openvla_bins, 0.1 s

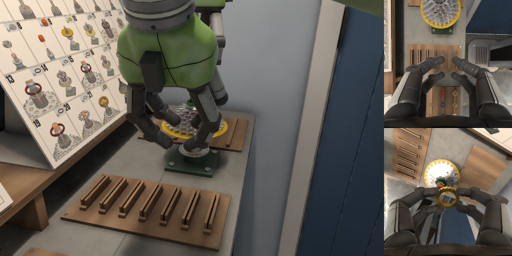R 12 -110 543, -2 91 41, -17 -41 90, 29, tips 19 -23 129, 18 22 130, -18 22 130, -18 -24 131. L -13 2 377, 9 66 74, 97 11 -22, 13, tips 19 15 147, 18 -14 147, -18 -14 147, -18 15 147. Base. Camera 300, 2 -91 -41

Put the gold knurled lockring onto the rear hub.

126 133 125 128 111 120 28 128 128 128 128 128 128 128 128 128 128 128 128 128 128 128 128 128 128 26 128 128 128 128 128 128 128 128 128 128 128 128 128 128 128
